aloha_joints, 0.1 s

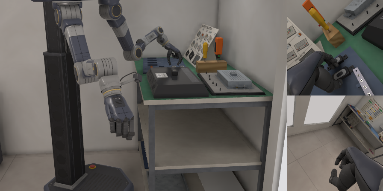R joints 42 49 6 52 -2 -64 -4, 532 -634 78, 0 0 -100, 73 -69 0, 4, tips 18 33 106, 18 61 108, 7 43 74, -10 40 66, -22 39 60. L joints 64 34 14 71 23 -83 -55, 328 650 49, 1 0 -100, -94 -35 -1, 38, tips 15 -20 124, 24 -73 125, 6 -74 125, -10 -40 66, -22 -39 60. Torso joints 619. Base. Camera 936 -1522 525, -34 89 -30, 93 35 -1
[1.108, 0.600, 0.246, 1.244, 0.398, -1.453, -0.954, 0.39, 0.015, -0.020, 0.124, 0.024, -0.073, 0.125, 0.006, -0.074, 0.125, -0.010, -0.040, 0.066, -0.022, -0.039, 0.060, 0.738, 0.861, 0.100, 0.907, -0.039, -1.117, -0.064, 0.05, 0.018, 0.033, 0.106, 0.018, 0.061, 0.108, 0.007, 0.043, 0.074, -0.010, 0.040, 0.066, -0.022, 0.039, 0.060, 0.619, 0.000, 0.000, 0.000]

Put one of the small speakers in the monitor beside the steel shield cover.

[1.109, 0.582, 0.250, 1.211, 0.404, -1.408, -0.978, 0.39, 0.015, -0.020, 0.124, 0.024, -0.073, 0.125, 0.006, -0.073, 0.126, -0.010, -0.040, 0.067, -0.021, -0.039, 0.060, 0.738, 0.861, 0.100, 0.906, -0.039, -1.117, -0.064, 0.05, 0.018, 0.033, 0.106, 0.018, 0.061, 0.107, 0.007, 0.044, 0.074, -0.010, 0.040, 0.066, -0.021, 0.039, 0.060, 0.619, 0.000, 0.000, 0.000]
